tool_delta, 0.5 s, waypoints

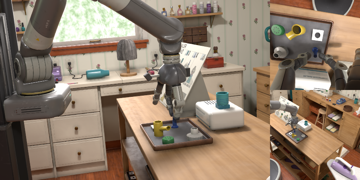R 114 335 1190, 0 100 0, -25 0 97, 24, tips 0 -25 176, 30 125 157, 0 22 178, -30 124 158. Base. Camera 399, -2 20 98, 100 8 0

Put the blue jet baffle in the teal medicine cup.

R500500500500500500483t500509500i500499500m500491500r500501500 B500500500
